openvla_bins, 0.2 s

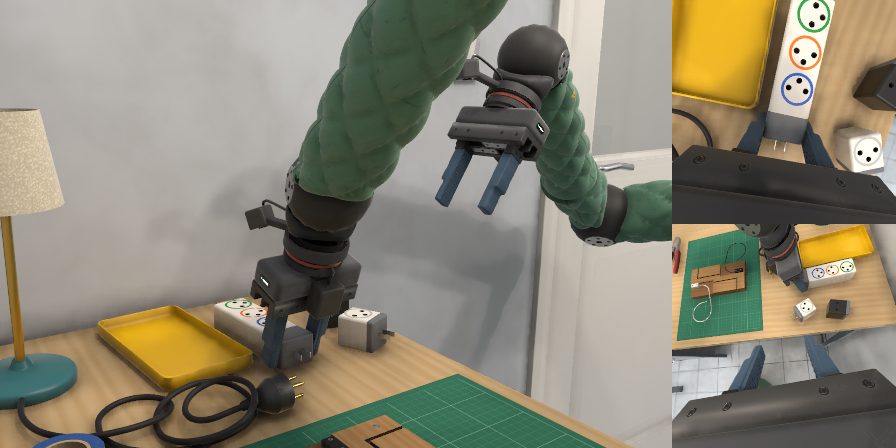R 159 -31 811, -45 87 -20, -65 -17 74, 56. L -52 144 763, -22 86 46, 79 -13 61, 46. Camera 322, 1 -98 -21

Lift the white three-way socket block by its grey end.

128 128 128 128 128 128 130 128 124 127 128 128 128 83
